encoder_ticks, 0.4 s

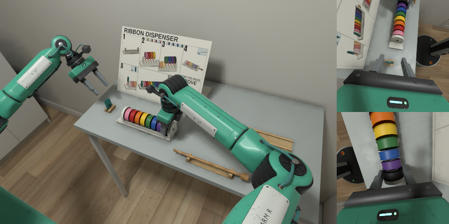R joints 72 17 -78 88 -104 85 -21, 597 34 49, 1 20 -98, 100 0 1, 54. L joints 47 51 -30 88 -83 97 -64, 613 342 133, 0 -60 -80, -100 0 0, 50. Torso joints 631. Base. Camera 150 -261 695, 58 37 -73, 45 -89 -9
2862,2238,1165,3054,862,3013,1807,54,2588,2632,1705,3052,1104,3147,1325,50,631,0,0,2048

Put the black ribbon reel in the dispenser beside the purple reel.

2858,2238,1162,3052,858,3008,1805,45,2587,2632,1706,3052,1104,3147,1325,50,631,0,0,2048
